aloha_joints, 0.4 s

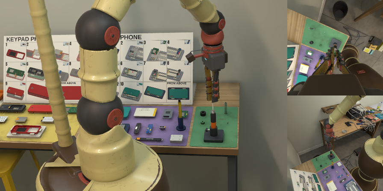R joints -17 8 28 102 0 41 31, 516 146 175, 0 0 -100, -25 -97 0, 5. Torso joints 255. Camera -351 -1052 1021, 39 78 -49, 87 -49 -10
[-0.289, 0.148, 0.495, 1.784, 0.002, 0.712, 0.542, 0.04, 0.255]

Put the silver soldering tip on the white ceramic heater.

[-0.288, 0.154, 0.502, 1.786, 0.000, 0.696, 0.542, 0.18, 0.255]
